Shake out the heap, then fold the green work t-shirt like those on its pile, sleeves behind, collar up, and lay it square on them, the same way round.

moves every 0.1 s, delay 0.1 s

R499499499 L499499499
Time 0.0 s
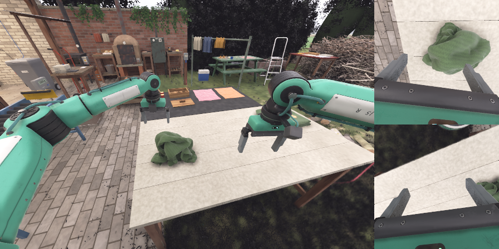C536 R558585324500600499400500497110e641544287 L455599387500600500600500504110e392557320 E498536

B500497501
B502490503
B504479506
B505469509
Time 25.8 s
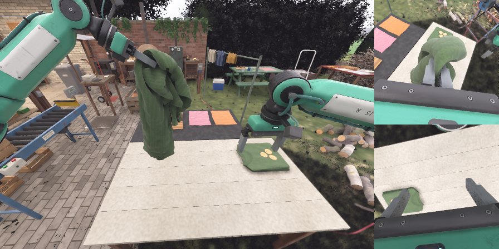C536 R558585324500600499400500497110e641544287 L468525370575558532539500408007e369548304 E498536

R493507502495504505497
R490512503493505508500
R487516505491506510500
R486517506490507510500
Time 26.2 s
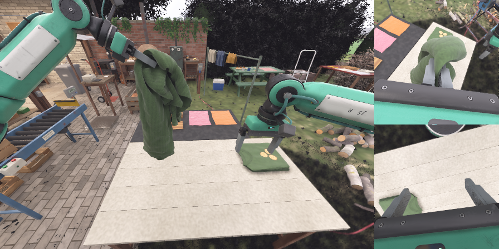C536 R555588326493599493400493502107e641546289 L468525370575557532539500408007e369548304 E498536

R486516506490508510496
R486516505490508511500
R485516505490508511500
R486515506490508511500e497511506
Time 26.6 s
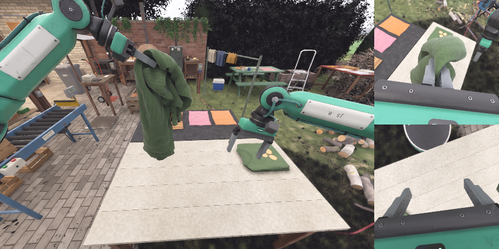C536 R549596329475595479404478516103e640552291 L468525370575558532539500408007e369548304 E498536

R486515506490507511496
R485515506490507511500
R485515506490507510500
R486515507490508510500
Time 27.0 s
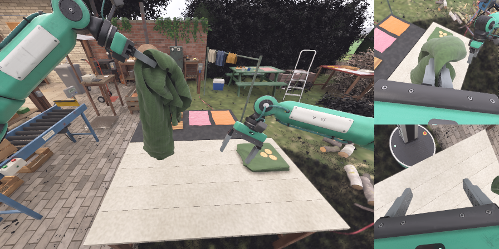C536 R542603332457585469411467531099e639558293 L468525370575558532539500408007e369548304 E498536

R486515507491508511496
R486515507491508511500
R486514506490507511500
R486514507490507511500
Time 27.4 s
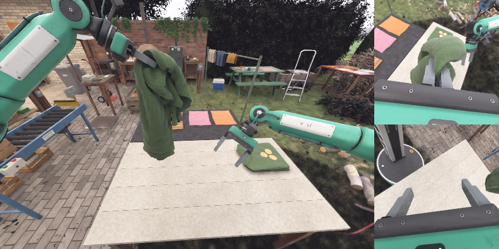C536 R536610336441571463422459546095e638565295 L468525370575558532539500408007e369548304 E498536

R486514508490508510496
R486514508490508510500e494516506
R487514507490508511500e493517506
R487514507490508511500
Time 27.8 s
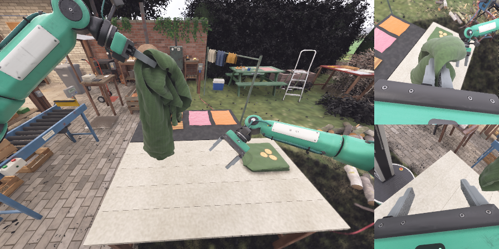C536 R530617340426554461435456562091e636573297 L468525370575558532539500408007e369548304 E498536

R486514508490507510496
R486513508490507510500
R487513509490508511500
R487513509490508511500
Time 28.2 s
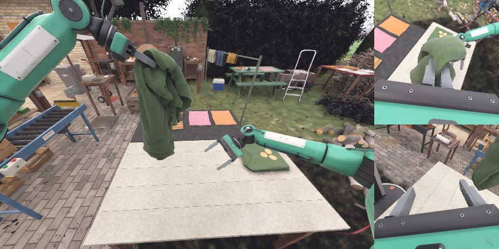C536 R524623344414535462449457575087e633582299 L468525370575558532539500408007e369548304 E498536

R487514509490508511495
R487513509490508510500
R488514509490508510500
R488513509490508511500
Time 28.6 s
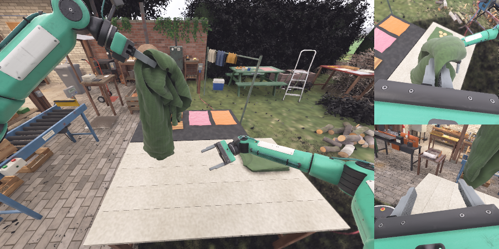C536 R519630349406515469466463587082e629593299 L468525370575558532539500408007e369548303 E498536

R488514509490508511496
R488513509490507511500e484525502
R488513510490507511500
R488513510490508510500
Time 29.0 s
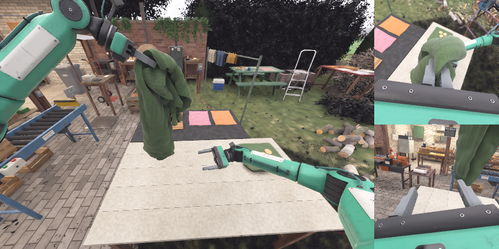C536 R514636353402495480482473594078e623605299 L468525370575558532539500408007e369548304 E498536

R488514510490508510496
R489514510490508511500
R490514510490508511500
R490514511490508510500
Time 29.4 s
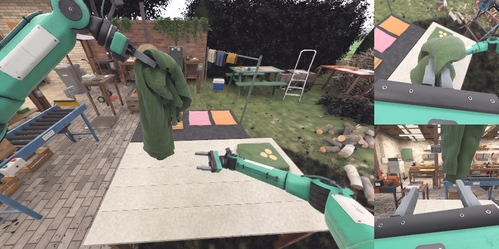C536 R509642359403477493496486599074e616617297 L468525370575558532539500408007e369547304 E498536

R490514511490508510497
R490513509491507509500
R492511508492506508500
R494507506494504506500
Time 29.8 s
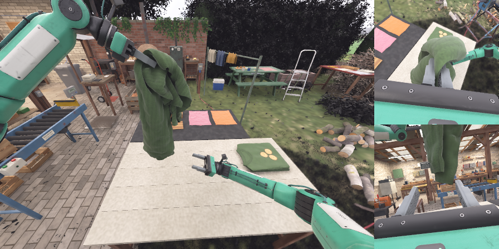C536 R505649364408463508508501600071e607628294 L468525370575558532539500408007e369547304 E498536

R496504503496503504500
R499502501498502502500
hold
hold
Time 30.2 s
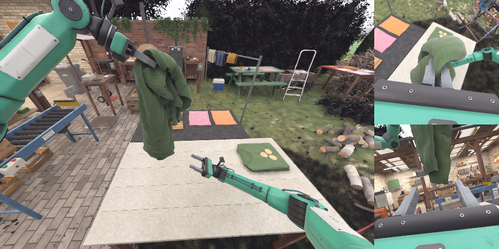C536 R503652366411457516513509599071e603632293 L468525370575557532539500408007e369547304 E498536

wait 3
R500498498
R500497498
R500498498
hold
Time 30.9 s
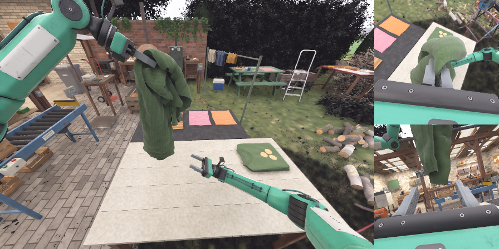C536 R503651366411457516513509599071e603632293 L468525370575557532539500408007e369548304 E498536

hold
R497498500500497501497
R493496501501494502493e485496515
R488495503501491503500
R486495504501488504496
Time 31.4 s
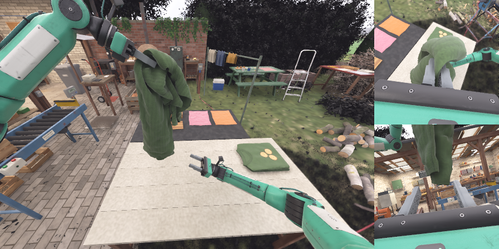C536 R501651366411456511508508599064e600632296 L468525370575558532539500408007e369548304 E498536

R484494504501487504500
R484493504501487504495
R485493504502487505500
R486494504502486505496
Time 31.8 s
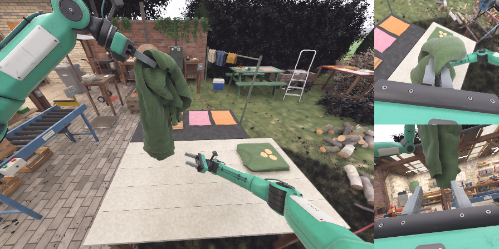C536 R495649369413450494489507599055e587630304 L468525370575558532539500408007e369548303 E498536

R485494504501486504500
R485494504501487504496
R487494503501489504500
R492493499501493502500
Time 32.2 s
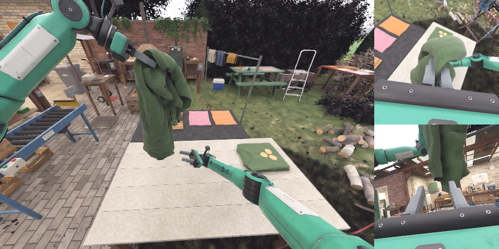C536 R488647371420445475468503595047e562627312 L468525370575558532539500408007e369547303 E498536

R496494495501497501500
hold
hold
hold
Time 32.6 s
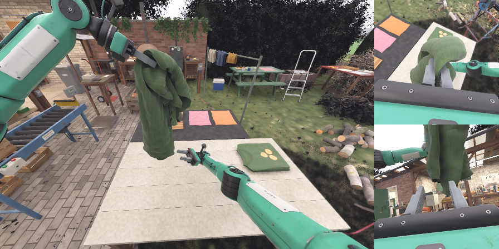C536 R486646372423443469462502592047e544623314 L468525369575557532539500408007e369547303 E498536

hold
hold
hold
hold
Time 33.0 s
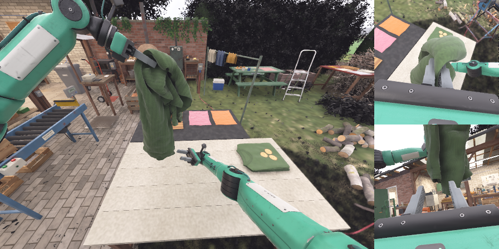C536 R486646372423443470462502593047e544623314 L468525370575557532539500408007e369548303 E498536

hold
hold
hold
hold
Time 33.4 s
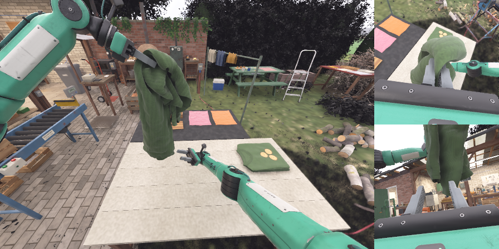C536 R486646372423443470462502593047e544623314 L468525369575557532539500408007e369548303 E498536

hold
hold
hold
hold
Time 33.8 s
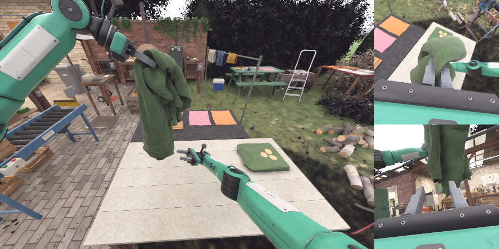C536 R486646372423443470462502593047e544623314 L468525369575557532539500408007e369548303 E498536

hold
hold
hold
hold
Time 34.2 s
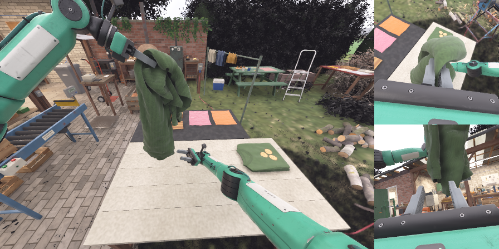C536 R486646372423443470462502593047e544623314 L468525369575557532539500408007e369548303 E498536

hold
hold
hold
hold
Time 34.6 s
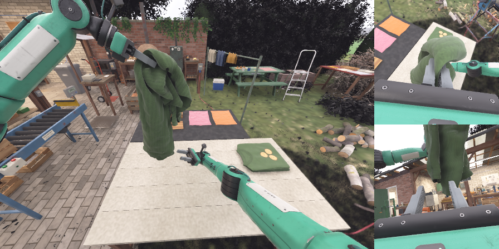C536 R486646372423443470462502593047e544623314 L468525369575557532539500408007e369548303 E498536

hold
hold
R501496496e504501500
R498494495e517503501
R494490493e527504501
